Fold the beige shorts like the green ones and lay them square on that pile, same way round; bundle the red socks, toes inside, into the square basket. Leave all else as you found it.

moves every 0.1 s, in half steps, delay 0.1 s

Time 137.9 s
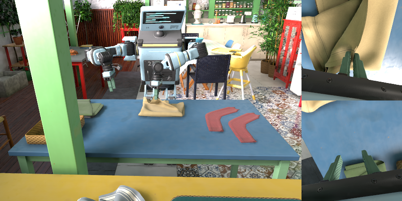C522 R435627607514599498485500401049e390581674 L507644611495599489467488406009e581569635

L512482518494530504500
L514486519495530502500
L515488520495530502500
L514490519495530502500e526486505
L514494519494530504500
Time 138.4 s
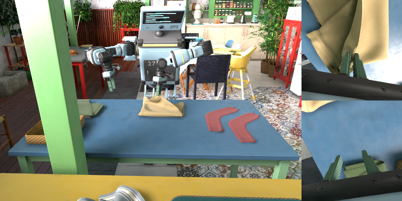C522 R435627607514599498485500401049e390581674 L511640616489598486442482420008e590566636

L514498519494530504500
L514500519495530507500
L513504521494530508500
L513510521494528508500
L513512521496528509500
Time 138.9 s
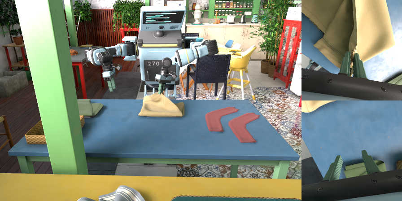C522 R435627607514599498485500401049e390581674 L515640622479596484424474441008e599566638

L513514521496530509500
L515518522493530510500
L515520522493528510500
L513520521496528509500
L511520520496528509500e528514510
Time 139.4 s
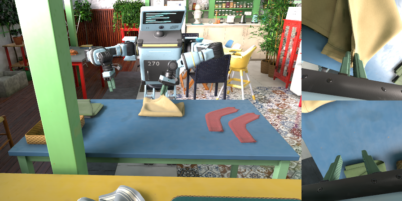C522 R435627607514599498485500401049e390581674 L518645627466593487414464465008e610571640

L512522523495528511500
L513522521497528512500
L513526521499528513500
L509526519499526513500
L508524517500522511500
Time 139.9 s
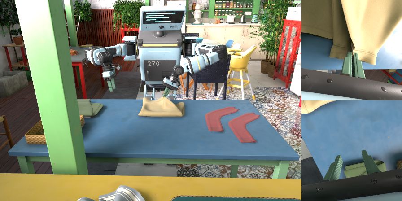C522 R435627607514599498485500401049e390581674 L522652633452588496413452492003e620578644

L507522514499518508500
L506518511499514506490
L506512507500510504500
L503506503500506504500
L501504503
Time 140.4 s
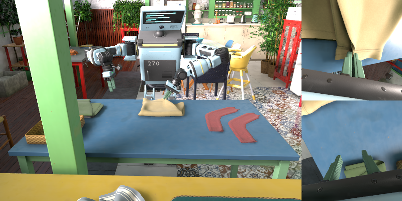C522 R435627607514599498485500401049e390581674 L523656636447585501415447502003e623581646

hold
hold
hold
L502498501498500499540
L504496502498500499540
L504496502501500498540
